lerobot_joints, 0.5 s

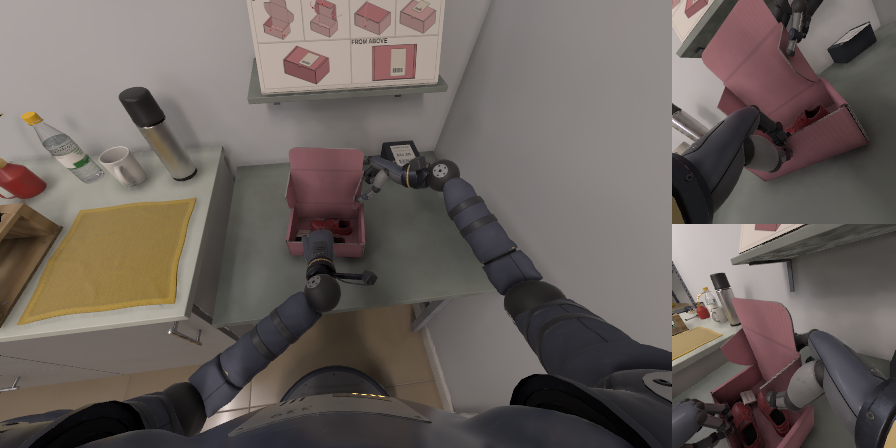R joints 32 26 -27 81 89 -52 -4, 601 -76 183, -14 77 -62, 91 35 24, 64, tips 15 7 124, 24 86 125, 7 86 125, -10 40 66, -21 39 60. L joints 7 9 -53 105 -44 -67 63, 489 8 65, 46 3 -89, -89 -4 -46, 0, tips 13 -39 124, 24 -50 125, 7 -53 125, -10 -43 55, -22 -42 51. Torso joints 770. Base. Head -3 54. Camera 124 -4 671, 59 -3 -81, -5 -100 0
{"right_j1.pos": 32.4, "right_j2.pos": 26.4, "right_j3.pos": -26.9, "right_j4.pos": 81.1, "right_j5.pos": 88.8, "right_j6.pos": -52.4, "right_j7.pos": -3.9, "right_grip.pos": 67, "right_thumb_x.pos": 15.0, "right_thumb_y.pos": 7.5, "right_thumb_z.pos": 123.9, "right_index_x.pos": 23.7, "right_index_y.pos": 86.4, "right_index_z.pos": 125.1, "right_middle_x.pos": 6.7, "right_middle_y.pos": 86.4, "right_middle_z.pos": 125.0, "right_ring_x.pos": -10.1, "right_ring_y.pos": 40.4, "right_ring_z.pos": 65.7, "right_little_x.pos": -21.1, "right_little_y.pos": 39.0, "right_little_z.pos": 59.6, "left_j1.pos": 7.5, "left_j2.pos": 9.1, "left_j3.pos": -52.6, "left_j4.pos": 104.8, "left_j5.pos": -43.9, "left_j6.pos": -67.5, "left_j7.pos": 63.3, "left_grip.pos": 0, "left_thumb_x.pos": 13.4, "left_thumb_y.pos": -38.9, "left_thumb_z.pos": 123.6, "left_index_x.pos": 24.3, "left_index_y.pos": -50.5, "left_index_z.pos": 125.3, "left_middle_x.pos": 6.6, "left_middle_y.pos": -53.3, "left_middle_z.pos": 125.0, "left_ring_x.pos": -10.0, "left_ring_y.pos": -43.3, "left_ring_z.pos": 55.5, "left_little_x.pos": -22.0, "left_little_y.pos": -41.7, "left_little_z.pos": 50.7, "t1.pos": 769.5, "forward.pos": 0.0, "left.pos": 0.0, "turn_left.pos": 0.0, "pan.pos": -3.0, "tilt.pos": 54.0}

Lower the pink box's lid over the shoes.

{"right_j1.pos": 32.6, "right_j2.pos": 26.7, "right_j3.pos": -26.7, "right_j4.pos": 80.5, "right_j5.pos": 90.6, "right_j6.pos": -54.5, "right_j7.pos": -5.7, "right_grip.pos": 80, "right_thumb_x.pos": 14.8, "right_thumb_y.pos": 1.2, "right_thumb_z.pos": 123.9, "right_index_x.pos": 23.7, "right_index_y.pos": 93.7, "right_index_z.pos": 125.1, "right_middle_x.pos": 6.8, "right_middle_y.pos": 93.6, "right_middle_z.pos": 125.0, "right_ring_x.pos": -10.1, "right_ring_y.pos": 40.6, "right_ring_z.pos": 65.4, "right_little_x.pos": -20.8, "right_little_y.pos": 38.9, "right_little_z.pos": 59.5, "left_j1.pos": 7.4, "left_j2.pos": 9.1, "left_j3.pos": -52.7, "left_j4.pos": 104.9, "left_j5.pos": -44.2, "left_j6.pos": -67.4, "left_j7.pos": 63.4, "left_grip.pos": 0, "left_thumb_x.pos": 17.2, "left_thumb_y.pos": -59.2, "left_thumb_z.pos": 115.5, "left_index_x.pos": 21.3, "left_index_y.pos": -41.6, "left_index_z.pos": 121.3, "left_middle_x.pos": 5.2, "left_middle_y.pos": -43.6, "left_middle_z.pos": 119.1, "left_ring_x.pos": -10.2, "left_ring_y.pos": -43.6, "left_ring_z.pos": 55.4, "left_little_x.pos": -21.6, "left_little_y.pos": -41.7, "left_little_z.pos": 50.6, "t1.pos": 769.6, "forward.pos": 0.0, "left.pos": 0.0, "turn_left.pos": 0.0, "pan.pos": -3.1, "tilt.pos": 54.1}
